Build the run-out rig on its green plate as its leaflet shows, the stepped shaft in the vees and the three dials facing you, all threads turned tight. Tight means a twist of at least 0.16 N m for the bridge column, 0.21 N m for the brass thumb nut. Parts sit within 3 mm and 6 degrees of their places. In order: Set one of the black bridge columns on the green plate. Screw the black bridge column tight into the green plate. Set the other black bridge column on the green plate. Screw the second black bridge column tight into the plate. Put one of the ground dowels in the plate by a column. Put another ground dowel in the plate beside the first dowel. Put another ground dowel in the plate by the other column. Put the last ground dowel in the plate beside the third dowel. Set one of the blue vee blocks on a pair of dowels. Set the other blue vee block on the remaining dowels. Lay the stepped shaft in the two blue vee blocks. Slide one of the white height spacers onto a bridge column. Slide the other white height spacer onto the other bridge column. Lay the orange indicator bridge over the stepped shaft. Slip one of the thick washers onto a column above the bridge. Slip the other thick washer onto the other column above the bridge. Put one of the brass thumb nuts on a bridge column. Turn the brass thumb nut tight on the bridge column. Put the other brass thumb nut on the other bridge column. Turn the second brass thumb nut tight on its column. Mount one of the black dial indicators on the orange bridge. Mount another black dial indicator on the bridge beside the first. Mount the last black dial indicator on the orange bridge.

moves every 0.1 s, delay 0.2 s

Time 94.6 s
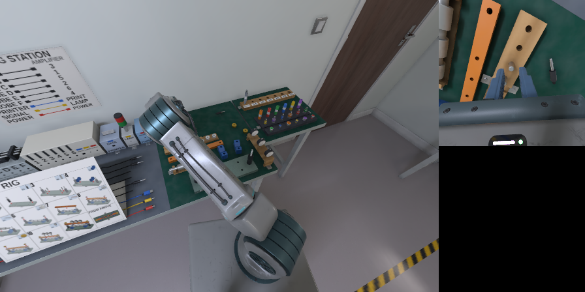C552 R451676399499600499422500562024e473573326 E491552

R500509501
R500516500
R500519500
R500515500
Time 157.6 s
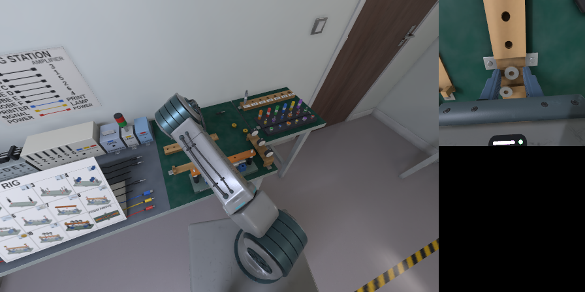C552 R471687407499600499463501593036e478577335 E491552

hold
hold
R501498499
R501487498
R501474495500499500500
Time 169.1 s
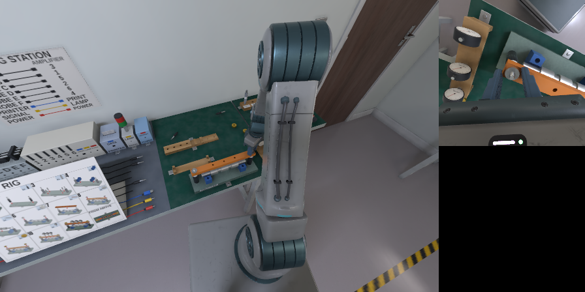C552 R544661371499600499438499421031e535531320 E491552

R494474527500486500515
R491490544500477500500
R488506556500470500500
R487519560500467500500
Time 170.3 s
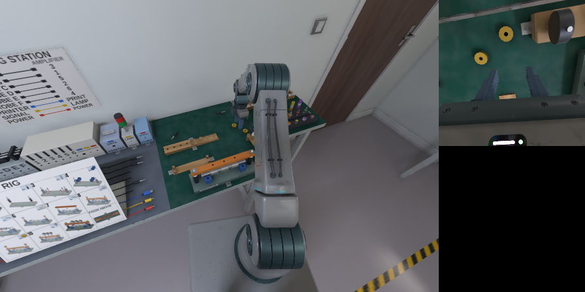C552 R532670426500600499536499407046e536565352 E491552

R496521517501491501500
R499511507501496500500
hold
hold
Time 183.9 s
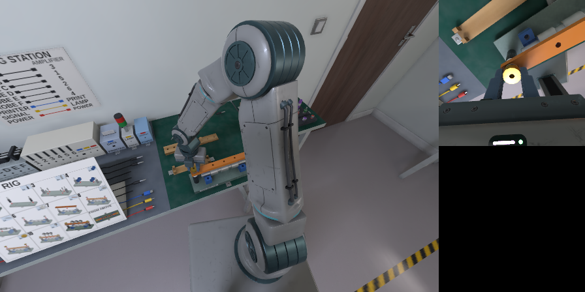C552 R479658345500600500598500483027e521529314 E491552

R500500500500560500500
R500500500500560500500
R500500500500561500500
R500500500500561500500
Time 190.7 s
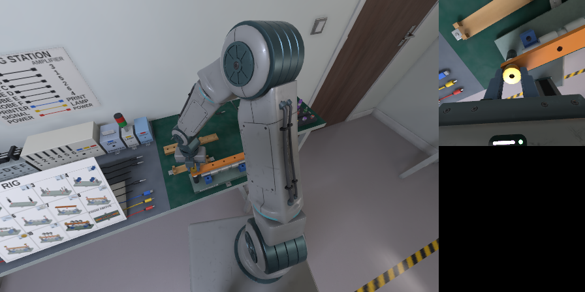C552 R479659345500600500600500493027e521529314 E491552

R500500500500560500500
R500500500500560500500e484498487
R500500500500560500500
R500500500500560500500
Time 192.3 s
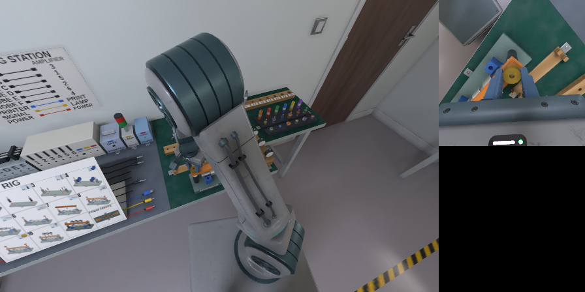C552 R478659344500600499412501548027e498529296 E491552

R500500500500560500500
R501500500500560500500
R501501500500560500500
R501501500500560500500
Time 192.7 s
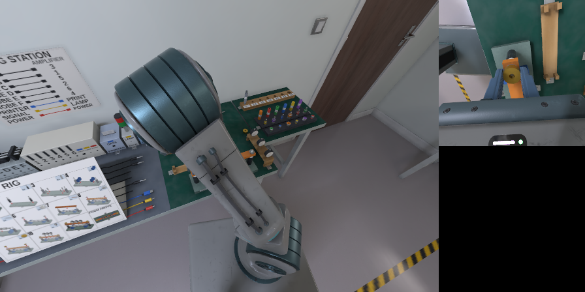C552 R478659344499600499483501599027e491531291 E491552

R501501500500560500500
R500501500500560500500e477513484
R500501499500561500500
R500501499500561499500
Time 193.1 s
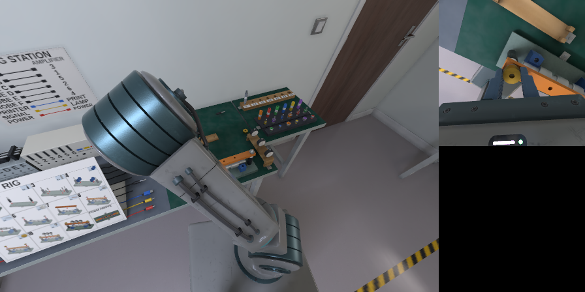C552 R478659344499600499566502575027e484535286 E491552

R500500499500547500500
R500500499500523500500
hold
hold
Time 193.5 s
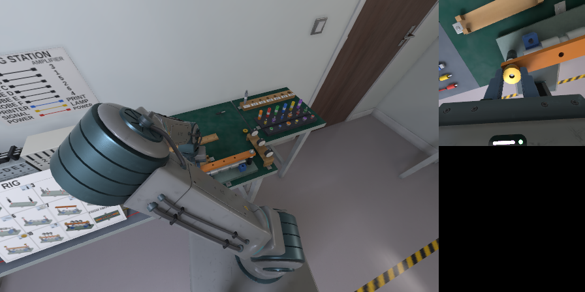C552 R478659344499600499600501509027e475541279 E491552

R500500500500499500512
hold
hold
R501500500
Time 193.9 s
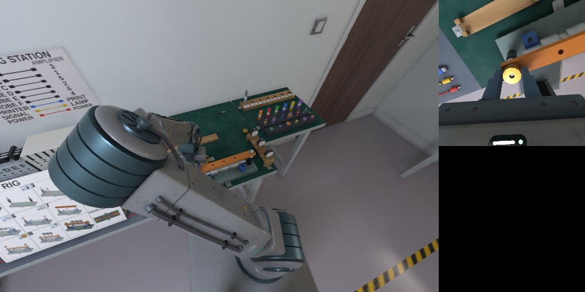C552 R478659344499600499600501508039e474541279 E491552

R501500500500496500500
R501500500500475500500
R500500500500452500500
R500500500500442500500
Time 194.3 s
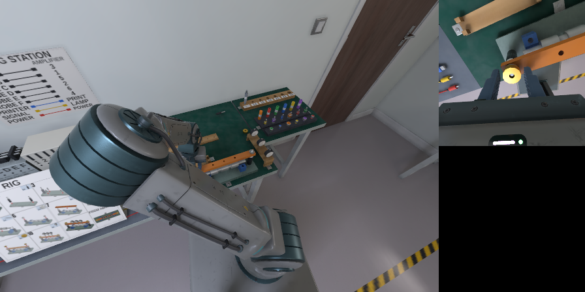C552 R478659344499600499599501514039e475541279 E491552

R500500500500440500500
R500500500500439499500
R500500500500440500500
R500499500500440500500e517492512
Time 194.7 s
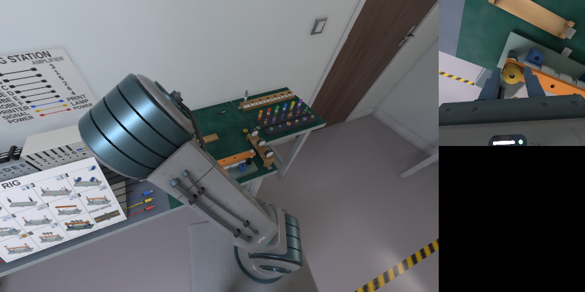C552 R478659344499600499554501584039e483535285 E491552

R501499500500440500500
R500500499500440500500
R500500500500440500500
R500500500500439500500
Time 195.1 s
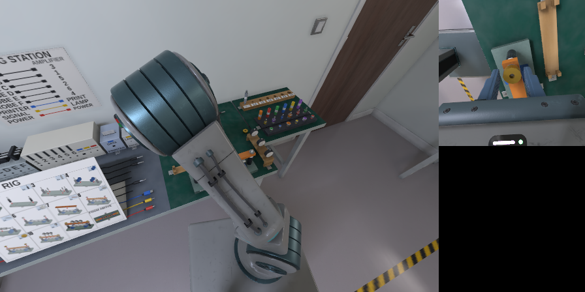C552 R478659344500600499479501598039e491532291 E491552

R500500500500439500500
R501500500499440500500
R500499500500440500500
R500499500500440500500e511498508
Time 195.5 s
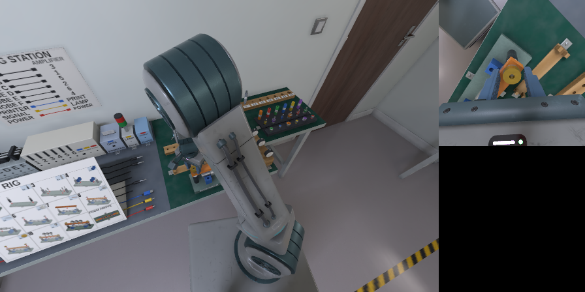C552 R478659344500600500406500534039e498529296 E491552

R500500500500440500500
R500500500500440500500
R500500500500440500500
R500500500500440500500
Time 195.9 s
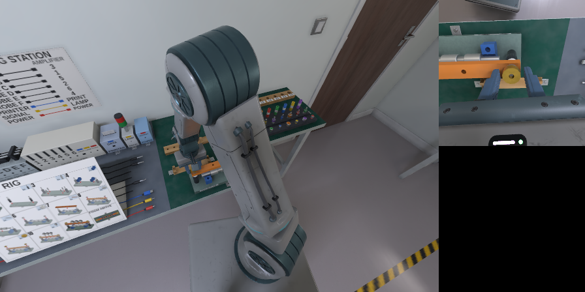C552 R478659344500600500409500458039e503528300 E491552

R500500500500440500500
R500500500500440500500
R500500500500440500500
R500500500500440500500e510501508
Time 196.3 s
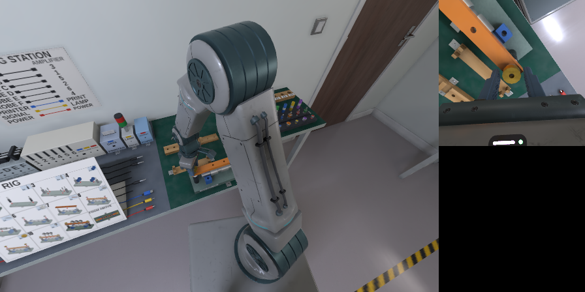C552 R479659344500600500487500401039e509528305 E491552

R500500500500440500500
R500500500500440500500
R501500500500440500500
R501500500500440500500
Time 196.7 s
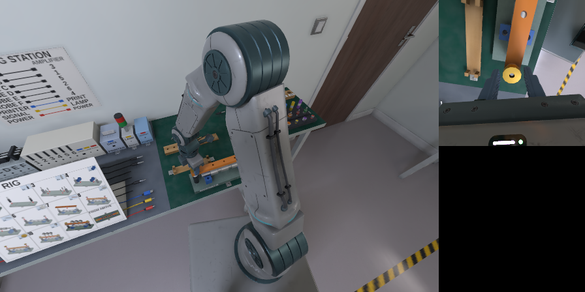C552 R479659345500600500569500428039e514528309 E491552

R500500500500444500461
R500500500500464500500
hold
hold
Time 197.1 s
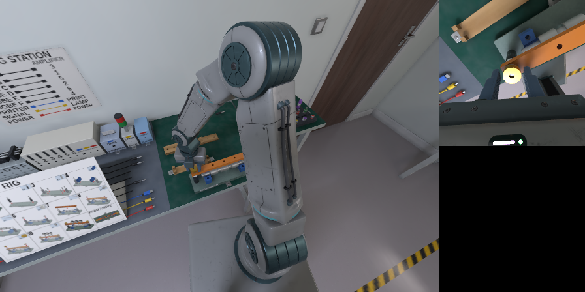C552 R479659345501600500600499503028e520529314 E491552

R500500500500504501500
R500500500500524501500
R500500500500545500500
R500500500500554500500
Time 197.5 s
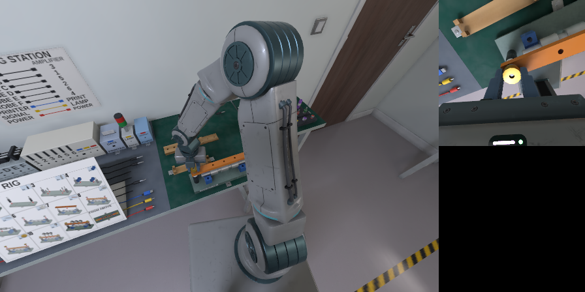C552 R479659345500600500600500502027e521530314 E491552

R500500500500556500500
R500500500500557500500
R500500500500557500500
R500500500500556500500e485499488
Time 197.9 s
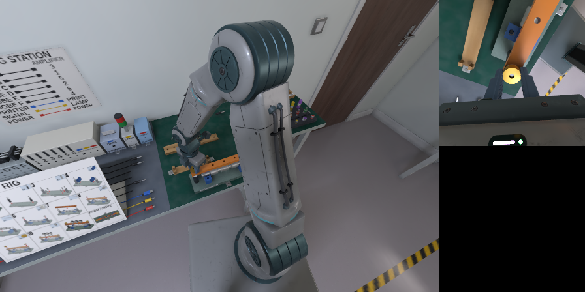C552 R479659345500600500578500437027e516529311 E491552

R500500500500556500500
R500500500500556500500
R500500500500556500500
R500500500500557500500
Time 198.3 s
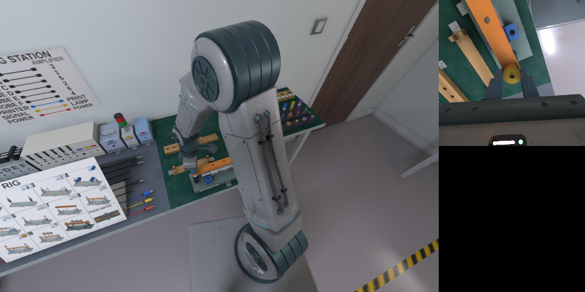C552 R479659345500600500495500400027e511528306 E491552

R500500500500557500500
R500500500500556500500
R500500500500556500500
R500500500500556500500
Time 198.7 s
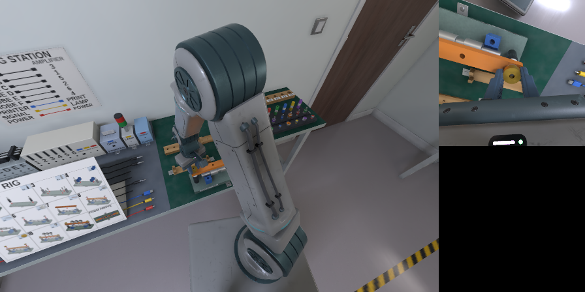C552 R478659344500600500422500437027e506528302 E491552

R500500500500556500500
R500500500500556500500
R500500500500557500500
R500500500500557500500
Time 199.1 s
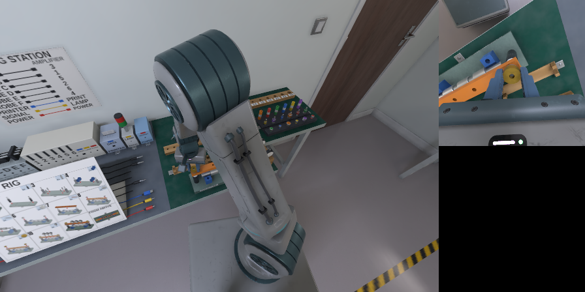C552 R478659344500600499401500516027e500529298 E491552

R500500500500556500500
R500500500500556500500e483505487
R500500500500556500500
R500500500500556500500
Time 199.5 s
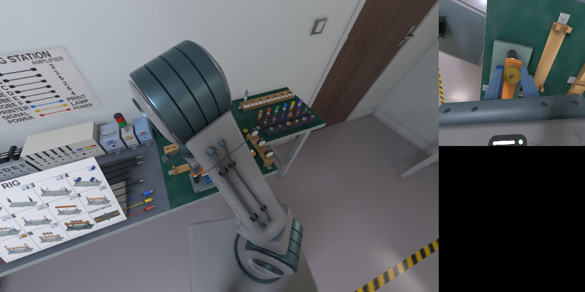C552 R478659344500600499446501584027e495530294 E491552

R500500500500556500500
R500500500500557500500
R500500499500557500500
R500500499500556500500
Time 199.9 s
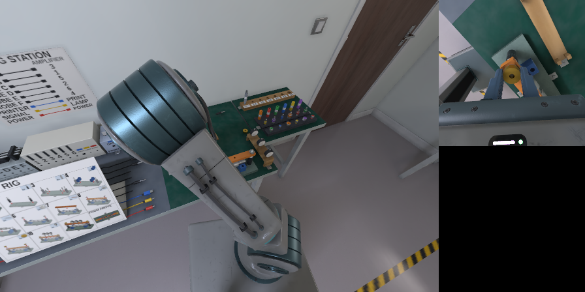C552 R478659344500600499516501599027e487533288 E491552

R500500500500552500500
R500500500500533500500
R500500500500513500500
hold
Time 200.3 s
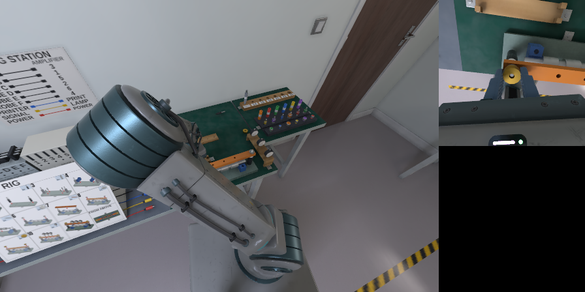C552 R478659344499600499586501551027e480537283 E491552

hold
R500500500500501500512
hold
hold
hold
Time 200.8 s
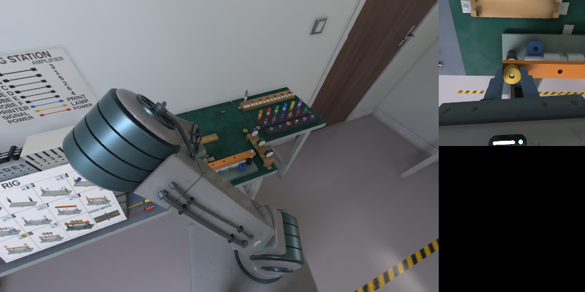C552 R478659344499600499588501547028e479538282 E491552

R501498500
R501488499
R501478500500499500500
R505474505500493500500
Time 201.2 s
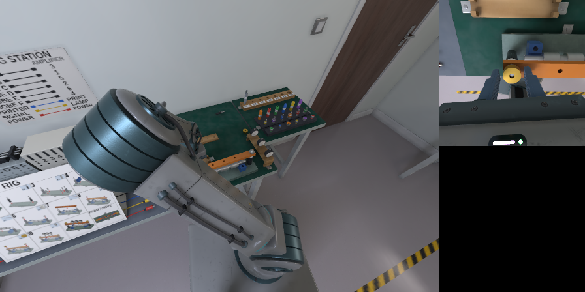C552 R478659344499600499588501547039e479538282 E491552

R511477514500485500507
R520488526500472500500e514494520
R528499536500460500500e512499536
R533507542500453500500
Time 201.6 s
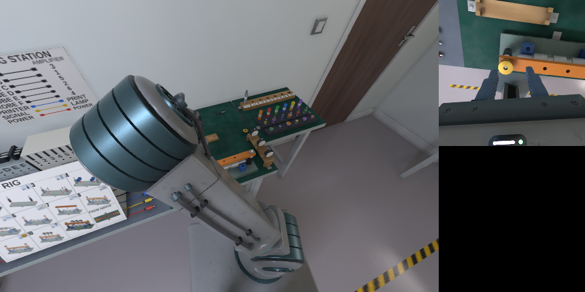C552 R480649347499600499583501556045e485533280 E491552

R534511544500451500500
R535513544500450500500
R534513543500450500500
R535512544501450500500
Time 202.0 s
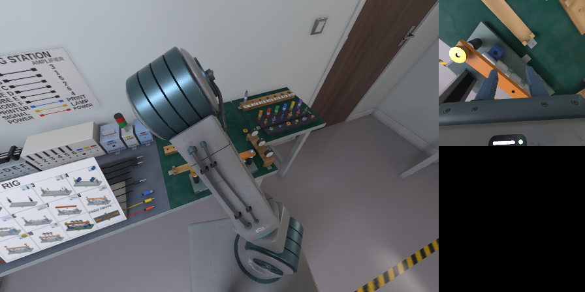C552 R495652366499600499523501597046e491534298 E491552

R535512544501450500500
R535513544500450500500
R534513544500451500500e526518540
R534513543500451500500e528520537
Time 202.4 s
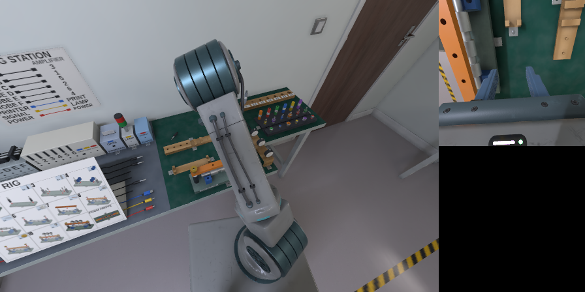C552 R510658385500600499451501587046e501539318 E491552

R534513543501450500500e531521535
R535513544501450501500
R534513544500451500500
R534516543500451500500
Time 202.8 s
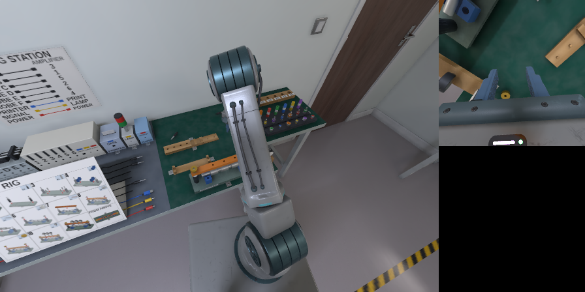C552 R525663404500600499405500532046e513547335 E491552

R532521541501453500500
R529527536501459500500
R523532528501467500500
R513530517501480500500
